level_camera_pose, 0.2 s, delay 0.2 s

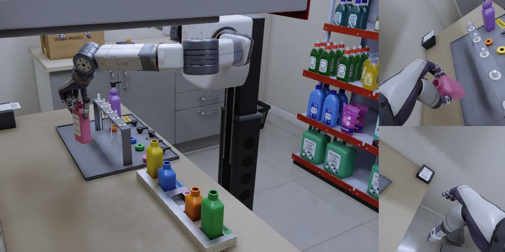R -498 315 1735, 0 100 0, -90 0 -43, 96, tips 15 -12 123, 21 106 124, 4 106 125, -13 107 122, -28 104 102. L -344 451 1165, 0 100 -1, 72 0 -70, 46, tips 15 -15 124, 24 -76 125, 6 -76 125, -10 -42 56, -22 -42 51. Base. Camera 640, 1 39 92, 100 -1 0
R375579684500600500410500457096t500500500i500500500m500500500r500500500l500500500 L414613541500600499572500430046t500500500i500500500m500500500r500500500l500500500 B500500500

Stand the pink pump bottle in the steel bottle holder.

L429610524500600500597500475032t502476495i499513498m499511497r500500501l501501501
